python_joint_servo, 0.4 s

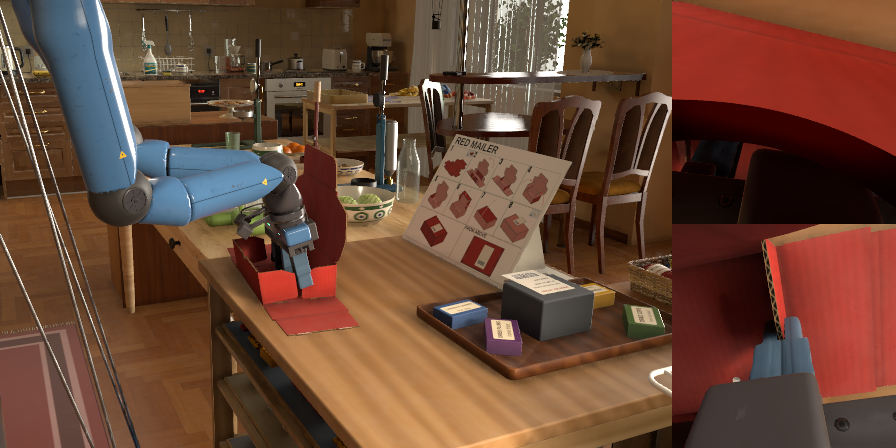R joints -16 4 91 -5 -83 25, 492 -118 825, 23 -3 -97, -15 -99 0, 3. L joints -23 18 69 -2 -81 16, 523 38 796, 11 -1 -99, -12 -99 0, 54. Torso joints 737. Base. Camera -94 -1328 1310, 46 85 -27, 88 -47 1
right.servo_j([-0.278, 0.067, 1.593, -0.094, -1.452, 0.430])
right.gripper.move(0.003)
left.servo_j([-0.394, 0.309, 1.196, -0.030, -1.407, 0.278])
left.gripper.move(0.054)
torso.move(0.737)
base.move(0.000, 0.000, 0.000)

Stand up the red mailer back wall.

right.servo_j([-0.267, 0.096, 1.528, -0.084, -1.435, 0.414])
left.servo_j([-0.393, 0.307, 1.194, -0.022, -1.421, 0.270])
torso.move(0.735)
